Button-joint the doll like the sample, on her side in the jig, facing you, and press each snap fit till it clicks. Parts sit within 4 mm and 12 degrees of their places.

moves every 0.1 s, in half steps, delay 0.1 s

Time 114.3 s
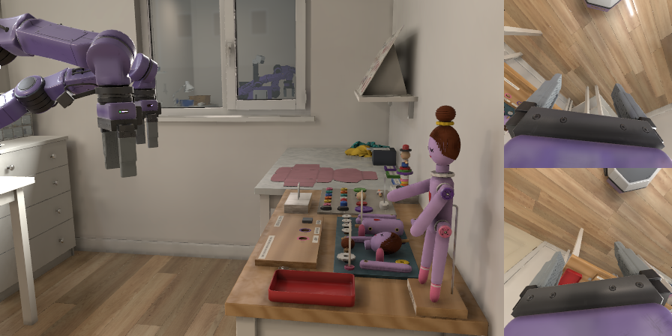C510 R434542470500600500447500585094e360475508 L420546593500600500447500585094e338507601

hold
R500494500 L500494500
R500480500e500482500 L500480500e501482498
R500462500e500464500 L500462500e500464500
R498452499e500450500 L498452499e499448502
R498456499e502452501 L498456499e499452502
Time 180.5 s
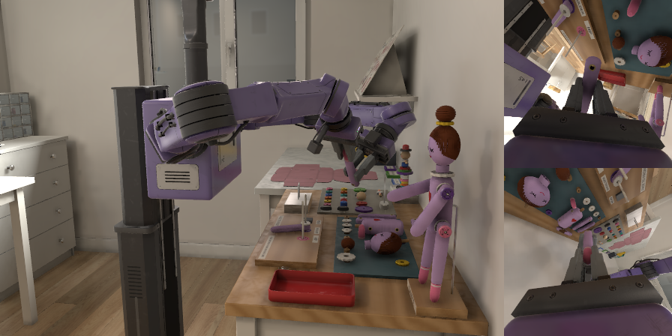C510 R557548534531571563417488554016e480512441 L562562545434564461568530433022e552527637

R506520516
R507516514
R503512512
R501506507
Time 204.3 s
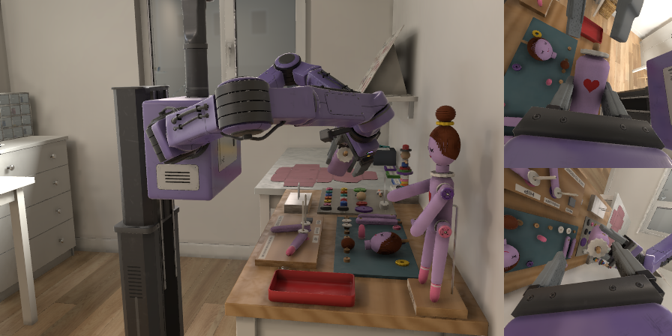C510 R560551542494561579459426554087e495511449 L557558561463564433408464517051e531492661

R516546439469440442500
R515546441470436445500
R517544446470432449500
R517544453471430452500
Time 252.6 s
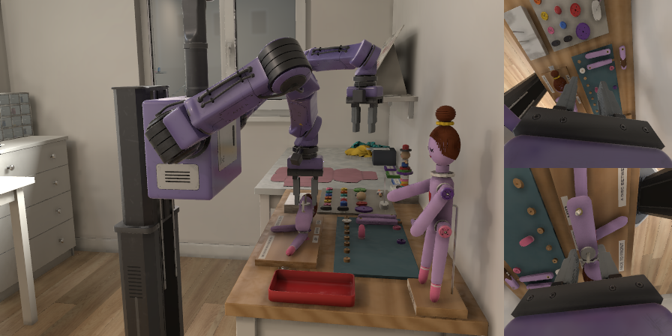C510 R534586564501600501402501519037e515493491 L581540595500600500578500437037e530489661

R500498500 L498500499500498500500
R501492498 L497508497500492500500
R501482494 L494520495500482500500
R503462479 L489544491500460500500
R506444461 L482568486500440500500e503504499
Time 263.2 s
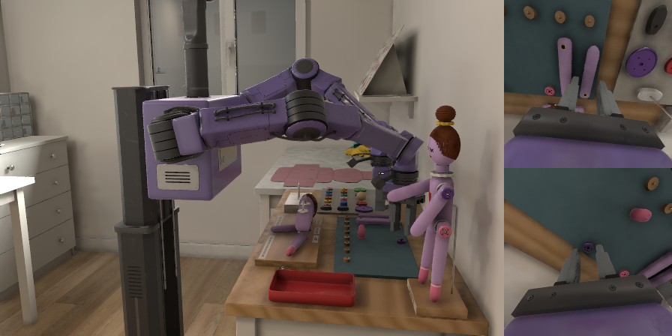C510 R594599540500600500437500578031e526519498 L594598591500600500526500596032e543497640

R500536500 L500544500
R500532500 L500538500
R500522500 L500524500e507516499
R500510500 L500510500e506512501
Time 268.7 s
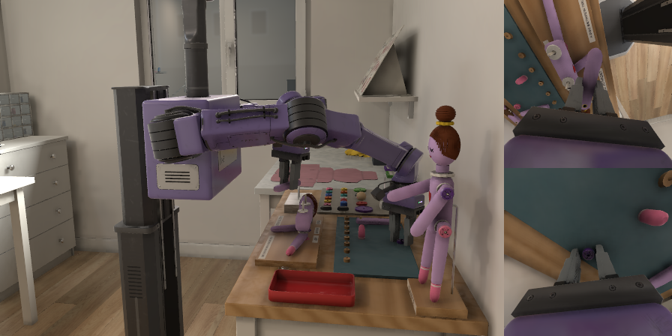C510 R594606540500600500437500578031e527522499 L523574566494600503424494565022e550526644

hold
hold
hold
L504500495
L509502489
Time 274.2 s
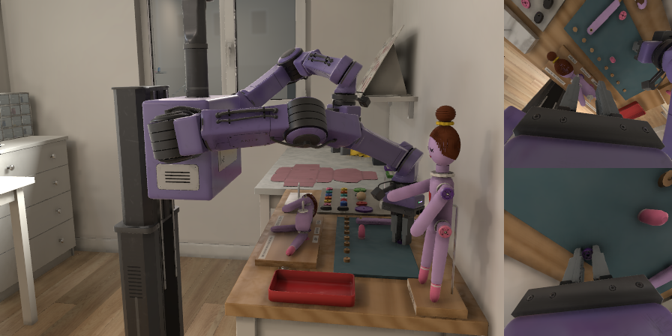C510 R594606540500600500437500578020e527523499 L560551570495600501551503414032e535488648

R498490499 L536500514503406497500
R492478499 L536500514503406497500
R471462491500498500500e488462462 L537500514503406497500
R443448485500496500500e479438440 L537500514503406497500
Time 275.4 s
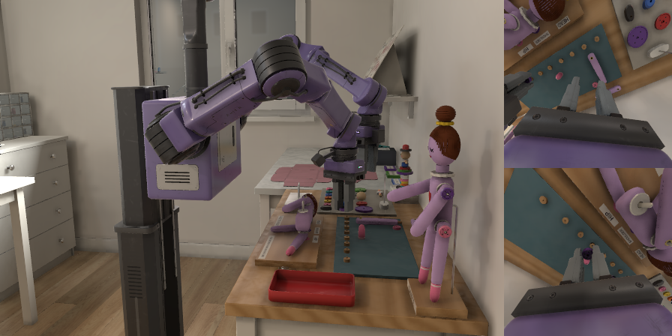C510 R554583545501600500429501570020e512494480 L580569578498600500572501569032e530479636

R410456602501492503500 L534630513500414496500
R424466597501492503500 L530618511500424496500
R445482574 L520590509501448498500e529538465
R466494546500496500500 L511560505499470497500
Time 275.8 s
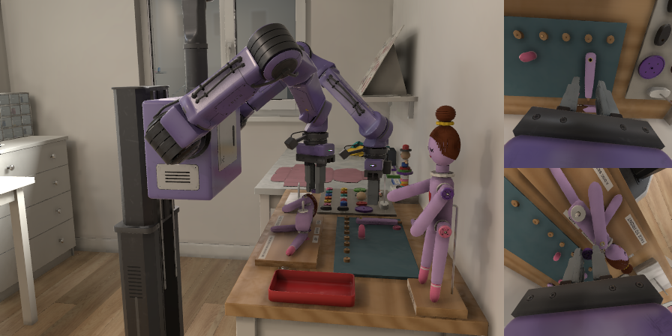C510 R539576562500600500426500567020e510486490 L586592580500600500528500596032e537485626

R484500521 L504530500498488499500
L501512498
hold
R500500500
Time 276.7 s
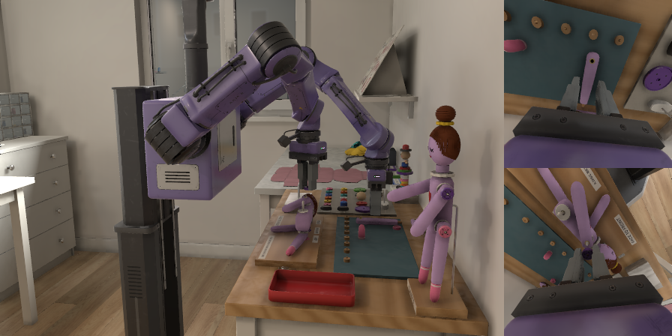C510 R536575566500600500425500566020e511485495 L587598580500600500520500598032e539489624

R491510490
R493510490
R494512493
R497510497
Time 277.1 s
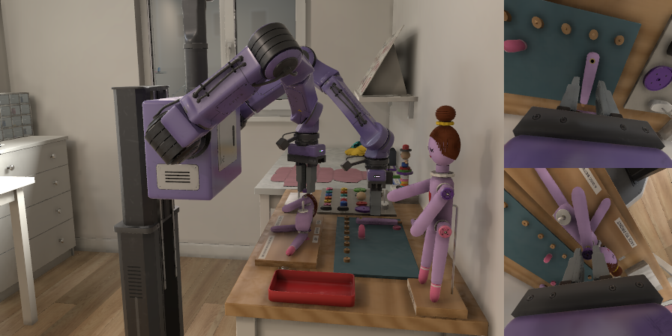C510 R535577564500600501425500566020e511486492 L587598580500600500520500598032e539489624

R498510499
R500508500
hold
R500502500
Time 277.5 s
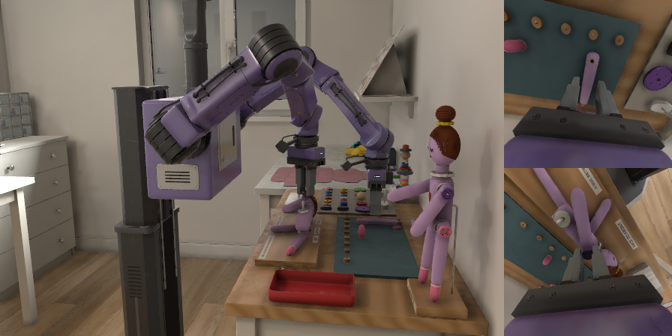C510 R535579564500600500425500566020e511486493 L587598580500600500520500598032e539489624

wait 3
R500504500
R500508500
R498512499
R498514499
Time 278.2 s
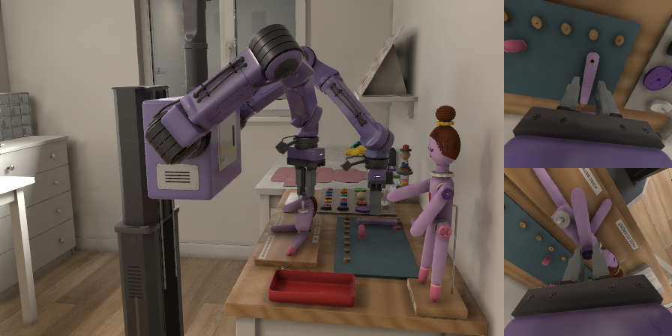C510 R535580564500600500425500566020e511486493 L587598580500600500520500598032e539489624

R498516499
R498520499500500500500
R501520498
R501518498
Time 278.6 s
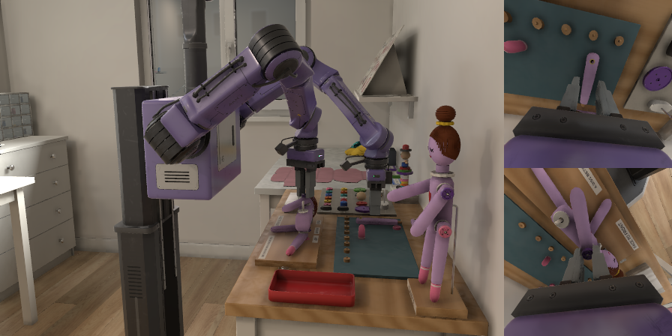C510 R534580564500600501425500566020e512486493 L587597580500600500520500598032e539489624

R501514498
R499508497
R499504497
R499502497
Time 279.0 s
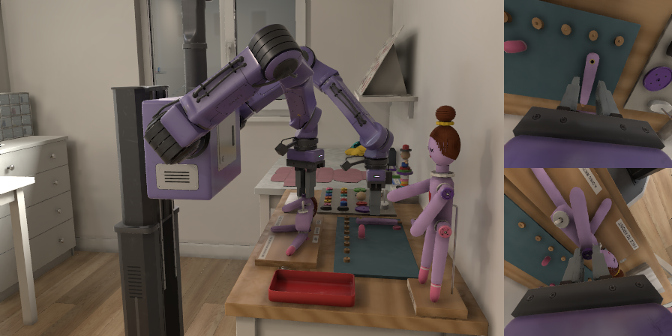C510 R534580564501600501425500566020e511486493 L587598580500600500520500598032e539489624

hold
R500500500
hold
hold
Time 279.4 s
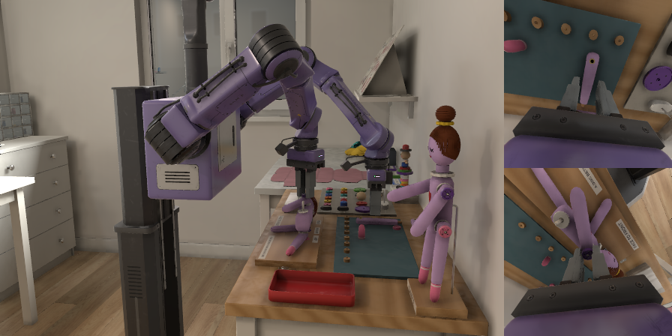C510 R534580564500600501425500566020e511486493 L587598580500600500520500598032e539489624

hold
hold
R498498499
hold
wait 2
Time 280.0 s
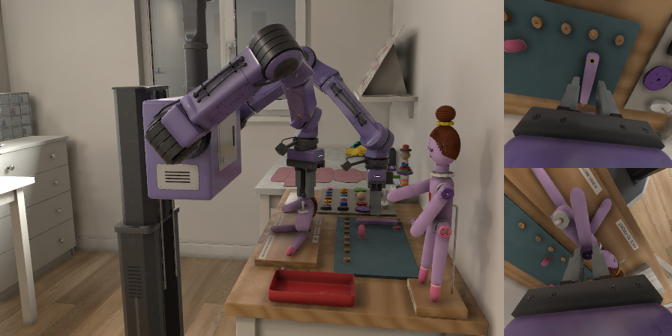C510 R534580564500600501425500566020e511486493 L587598580500600500520500598032e539489624

hold
hold
R500498500500500500512
hold
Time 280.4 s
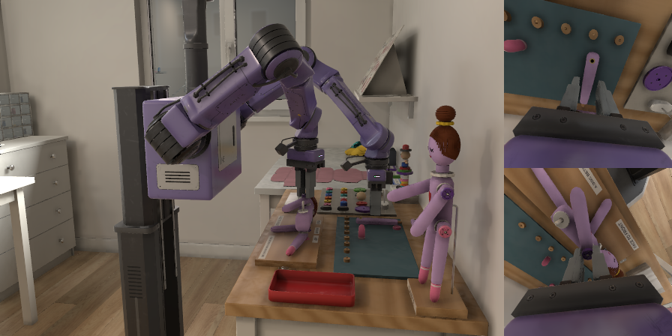C510 R534580564500600501425500566020e511486493 L587598580500600500520500598032e539489624

hold
R502492496 L500508500
R505480494e496500489 L500518500
R522462481e491498476 L500532500
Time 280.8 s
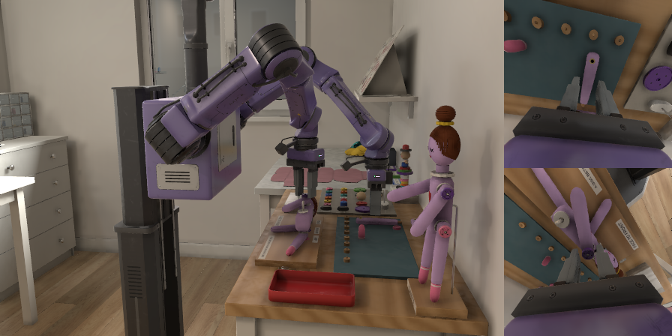C510 R534580564500600501425500566032e511486493 L587598580500600500520500598032e540489624

R541452466e488500464 L500540500
R562468449e492508459 L500538500
R572498438e505524460 L500528500
R565548442e519538471 L500514500
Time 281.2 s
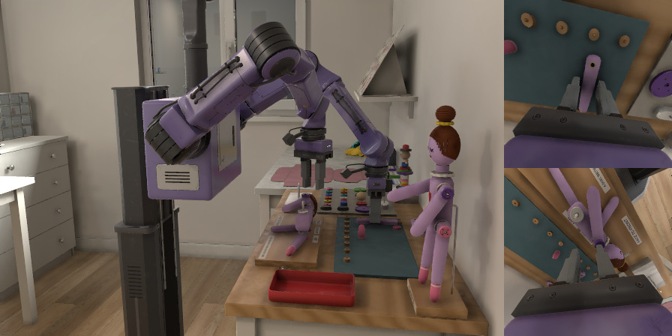C510 R541573559501600501425500566032e509486487 L587604580500600500520500598032e542492622

R551586455e531550485 L500506500
R533594471e529548498
R520574485e523538502
R510542493
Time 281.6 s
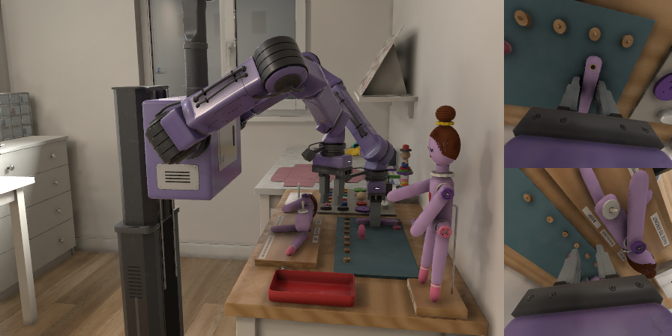C510 R551584550500600501425499566032e514494483 L587606580500600500520500598032e542493622

hold
hold
hold
hold
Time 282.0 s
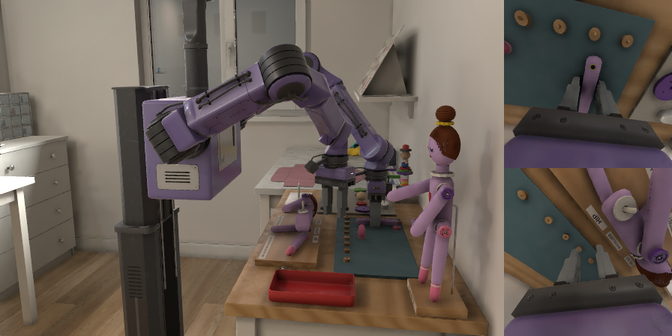C510 R552590549500600501425500566032e515496483 L587606580500600500520500598032e542493622

R500500500500500500496 L500500500500500500468
hold
hold
hold
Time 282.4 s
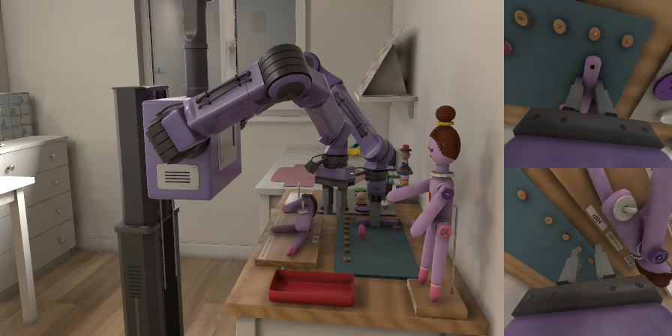C510 R552590549500600501425500566028e515496484 L587606580500600500520500598022e542493622

R502500501500502500500 L500496500
R513502501500504500500 L499488502
R531502503500508500500 L492472503
R557502504498514499500 L480452506
R577504504497520501500 L465434511
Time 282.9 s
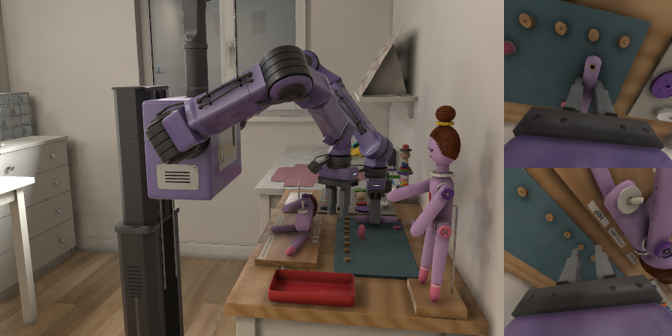C510 R555590550500600501427500568028e516497484 L587603581500600500520500598022e541492622

R582508504500522500500e525532533 L448422518
R570512505500518500500e523536528 L436416522
R547514503501512498500 L430416524
R523512502 L436426520
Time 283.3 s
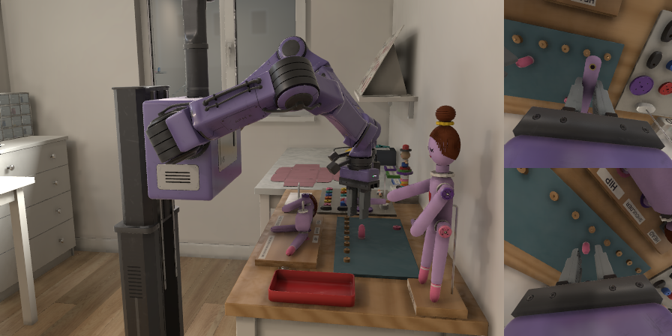C510 R569592550499600500436500577028e520502490 L578589584501600499520501598022e533481627

L453446516
R502502501500502500500 L472468509
L487486505
hold
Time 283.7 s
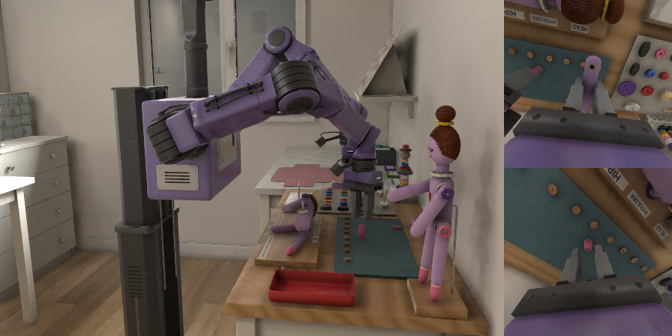C510 R571593551500600500437500578028e521504492 L570580586500600499520500598022e524472633

hold
hold
L488490501499504497500e492494514
L473482501496510494500
L444464499492522488500
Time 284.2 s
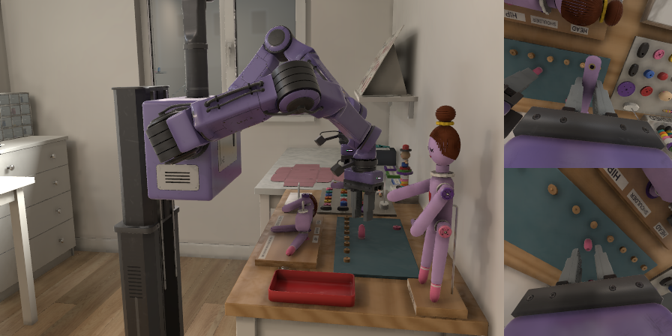C510 R571593551500600500438500578028e521504492 L569580587500600499520500598022e523472633

L416450493488532484500
L398440474487536479500e408462553
L392440452487536479500e426478557
L398446428491534481500e462496546
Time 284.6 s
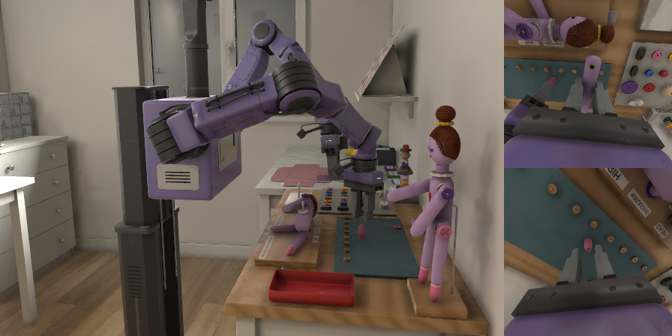C510 R571593551500600500438500578028e521504492 L556572585509599492536504593022e510466642

L405452409492530483500e499508532
L412456397494526484500e526512505
L416460388493524486500e541512481
L421464388493522486500e547510459
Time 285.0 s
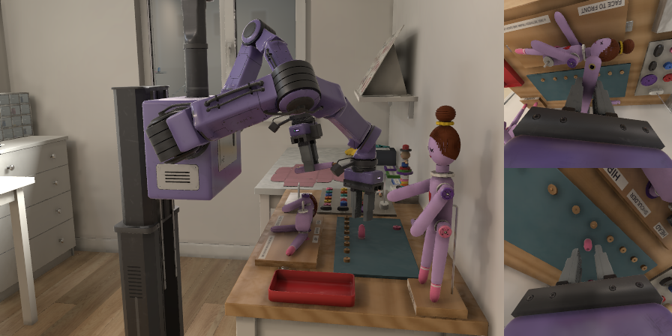C510 R571593551500600500438500578028e521504492 L539563571519597485554502584022e506465647

L427466393492520488500e545510448
L443474416493514490500e539510452
L463482442495510496500e533512465
L481492470e522510481
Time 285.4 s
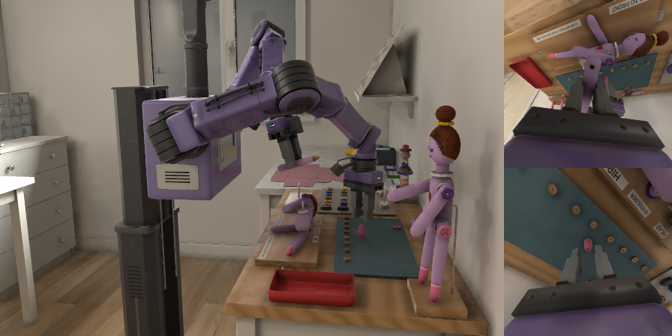C510 R571593550500600500438500578028e521504492 L526556553525595479564500577022e513467639

L492496488e512506492
Le505502498
hold
hold
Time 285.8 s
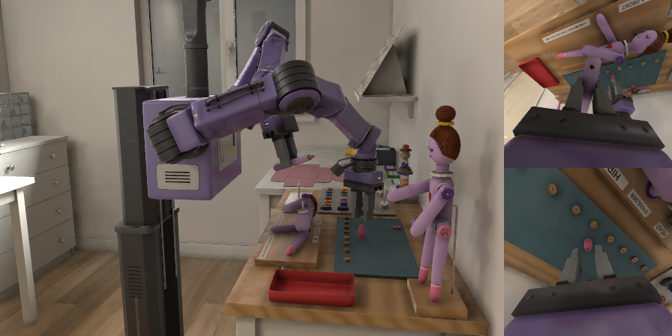C510 R571593551500600500438500578028e521504492 L523555549525594478566500575022e516468637

R500512500 L500500500501500498500
R500526500
R500546500
R500556500
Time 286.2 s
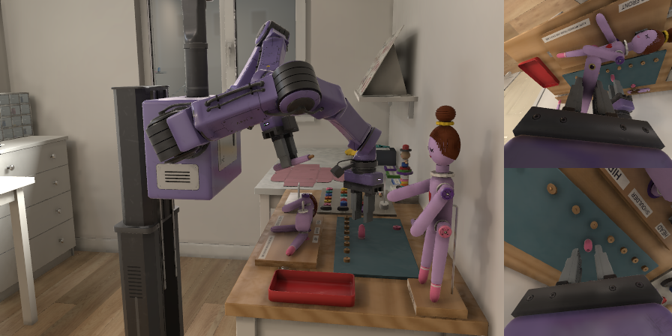C510 R571595551500600500438500578028e522505492 L523555549526594478566500575022e516467636

R500550500
R497534501
R498516499
hold
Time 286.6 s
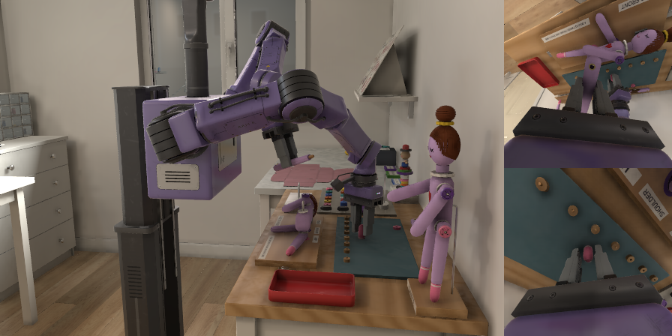C510 R571603551499600500438500578028e523509494 L523555549526594478566500575022e516467636

hold
hold
R500500500500500500473
hold
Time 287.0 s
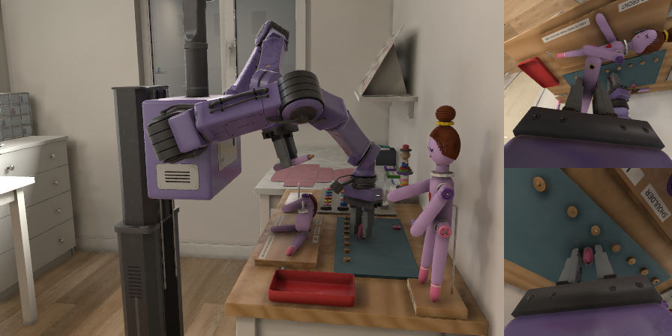C510 R571604551500600500438500578028e523509494 L523555549526594478566500575022e516467636

hold
hold
R500494500e499502493
R498482499
R491460496508498508500
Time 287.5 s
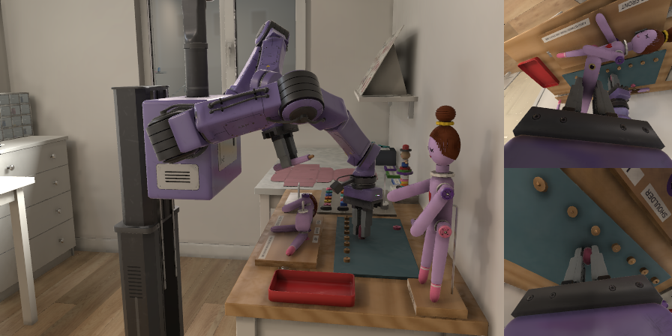C510 R571604551500600500438500578016e523509494 L523555549526594478566500575022e516467636

R477432488519496522500
R460404476534494537500e475498419
R446384465547494552500e468510400
R436372456556492560500e465520401
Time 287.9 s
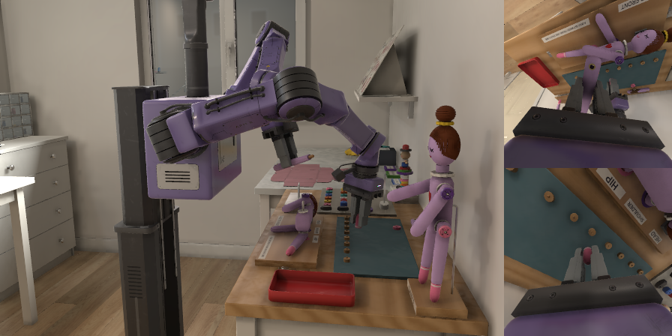C510 R567593549489599509437486576016e521507486 L523555549526594478566500575022e516468636

R431364454561492564500e466522415
R431360454563492565500e467520431
R431358454565492566500e470522440
R436364456563492561500e472520450
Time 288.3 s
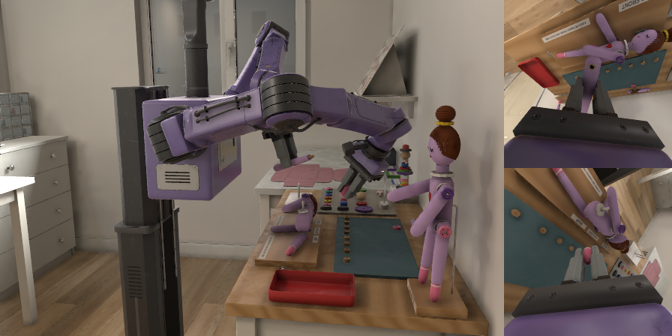C510 R555570541455579541448439561016e514510469 L523555549526594478566500575022e516468636

R441378461557494554500e474522455
R450408474543496541500
R464444488527496527500
R478474501513498515500
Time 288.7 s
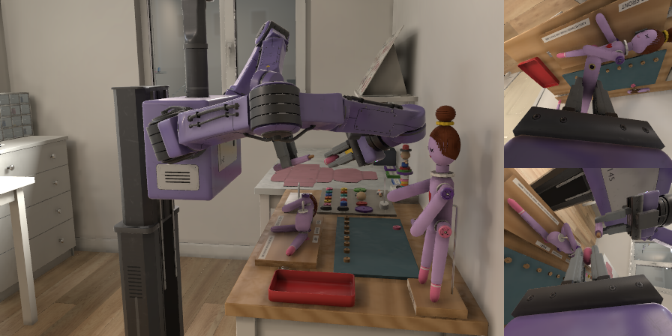C510 R545548534433543560472410533016e509513461 L523555549526594478566500575022e516468636

R489492504506498507500
hold
hold
hold
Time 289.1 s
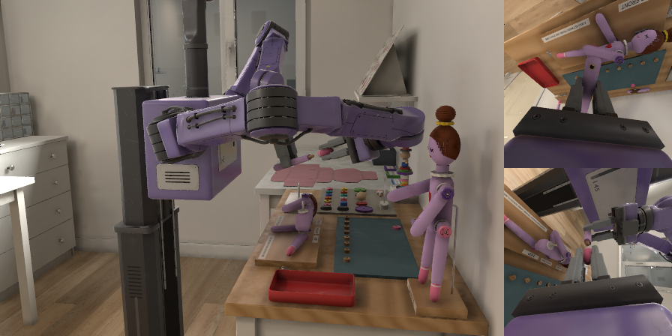C510 R542545534429534562478406527016e508514459 L523555549526594478566500575022e516468636

R493502501
R485504504498498499500
R482506505
R484506506
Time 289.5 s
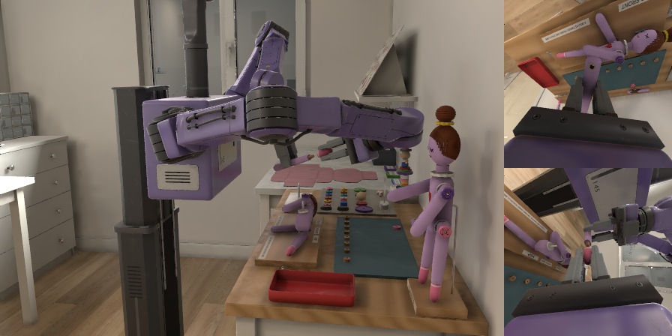C510 R541545534429535562478406527016e508514459 L523555549526594478566500575022e516468636

R487506505
R488504508
R490504509
R491504509
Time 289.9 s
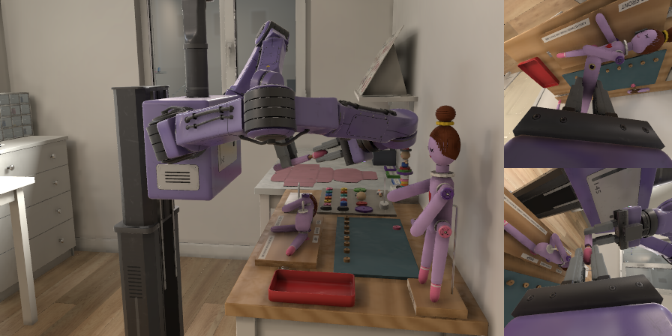C510 R538546535429535561477406527016e507514458 L523555549526594478566500575022e516468636

hold
R497502503
hold
hold
R493502506
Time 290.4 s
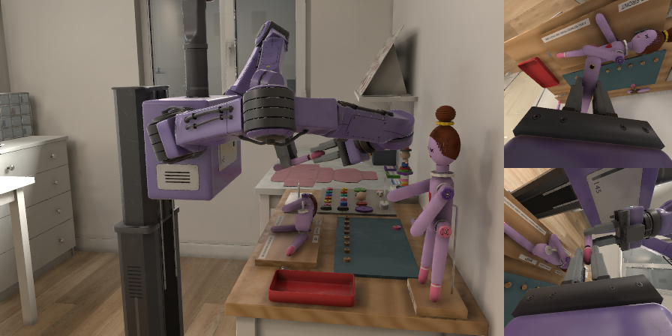C510 R537547537429535561477406527016e506514458 L523555549526594478566500575022e516468636

R489504510
R482508516
R480510515
R479510517
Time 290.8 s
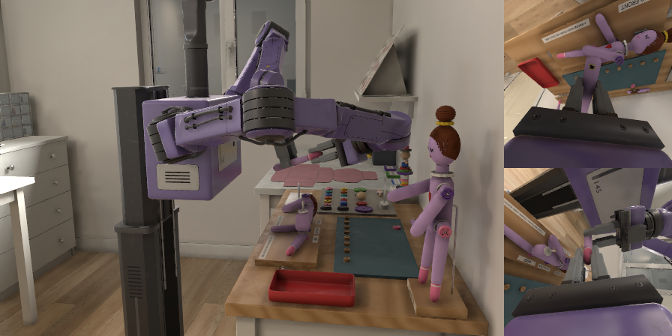C510 R536548538429535561477407527016e506514457 L523556549526594478566500575022e516468636

R479508517
R482506516
hold
R492502508
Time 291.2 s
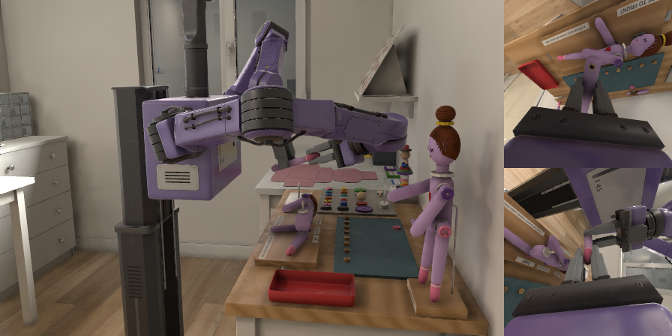C510 R534548539429535562477406527016e506514457 L522556550525594479566499576022e516468637

R497500501
R503498497
R504496495
R503496497
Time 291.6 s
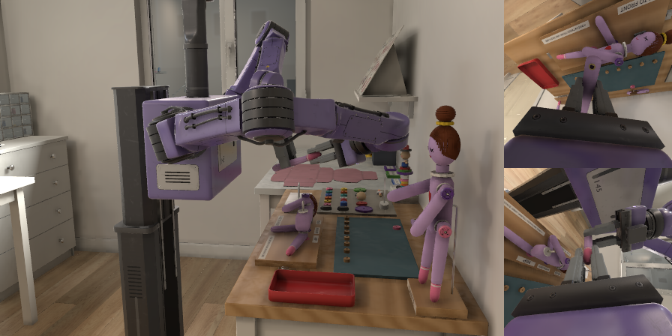C510 R535548538429535561477406527016e506514457 L523556549525594479565500576022e516468636

hold
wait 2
R501500498
R503498497
hold
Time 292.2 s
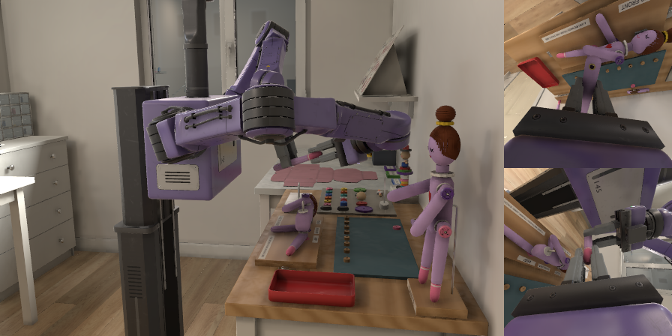C510 R536547538429535561477407527016e506514458 L523555549526594478565500576022e516468636

hold
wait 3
R501500498500500500511
hold
hold
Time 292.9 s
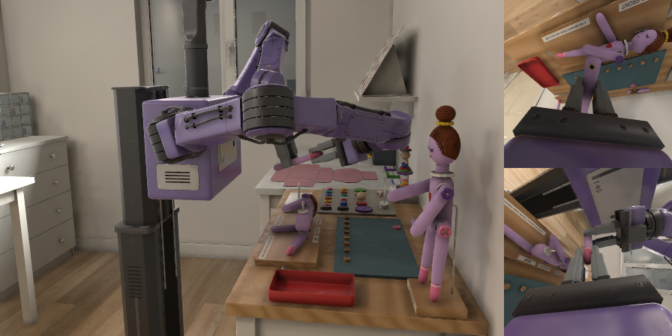C510 R536547538429535561477407527025e506514458 L523555549526594478565500576022e516468636

hold
R503498497
R509494491
R516488474494500493500
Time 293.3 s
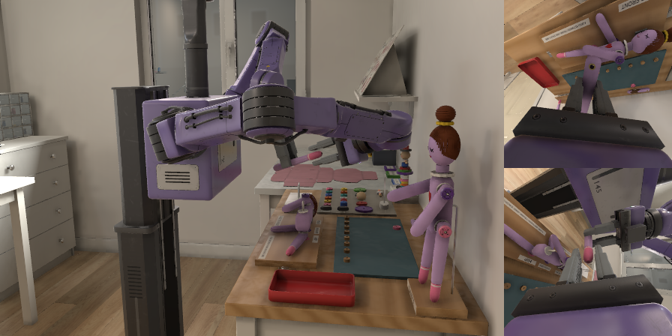C510 R536547537429535561477407527027e506514458 L523555549526594478566500575022e516468636

R522482455486500483500
R526480433473500468500e474462489 L499502497502504501500
R525484415459500453500e459454479 L500506496505512502500
R524494403451500443500e449456473 L501516487513528506500
